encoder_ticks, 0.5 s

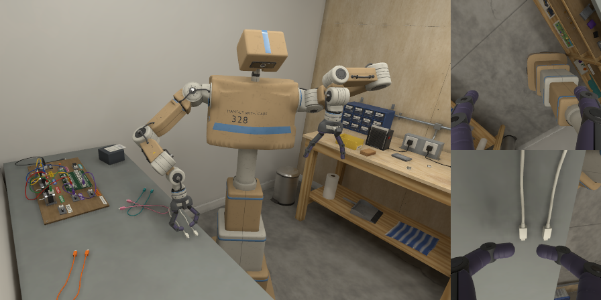R joints 33 45 -52 94 -66 -30 -4, 361 -273 39, 16 22 -96, -48 87 12, 25, tips 0 -22 130, 0 21 131. L joints 130 40 -104 124 -83 32 -98, 313 263 379, 0 0 -100, 0 -100 0, 126, tips 0 75 146, 0 -74 147. Torso joints 717. Base. Camera 1358 -193 814, -92 5 -38, 3 100 6
2421,2564,1458,3122,1298,1706,2000,25,0,-22,130,0,21,131,3527,2507,863,3460,1098,2409,931,126,0,75,146,0,-74,147,717,0,0,2048

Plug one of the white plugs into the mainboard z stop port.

2393,2566,1453,3101,1362,1714,1938,26,0,-22,130,0,21,131,3527,2507,863,3459,1098,2409,931,126,0,75,146,0,-74,147,717,0,0,2048
